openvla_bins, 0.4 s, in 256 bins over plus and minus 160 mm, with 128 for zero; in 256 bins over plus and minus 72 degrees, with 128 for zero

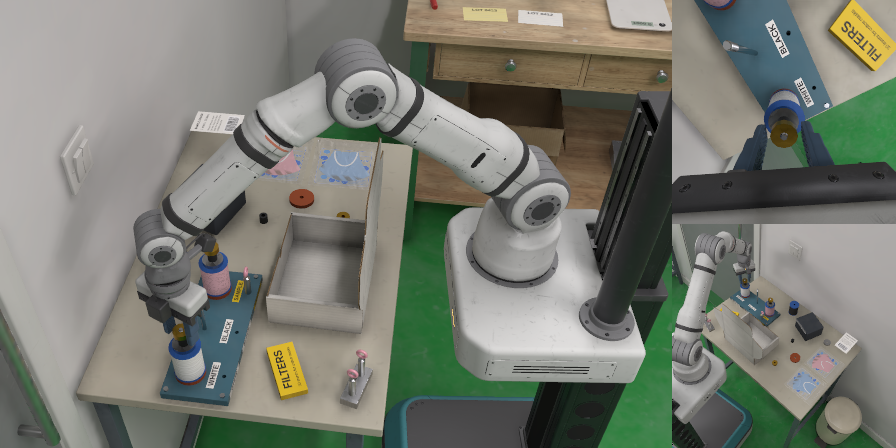R -262 181 1315, 0 71 70, 86 36 -37, 39. Base. Camera 1182, 0 -72 -70

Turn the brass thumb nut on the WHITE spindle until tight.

128 128 128 128 67 69 91 128 128 128
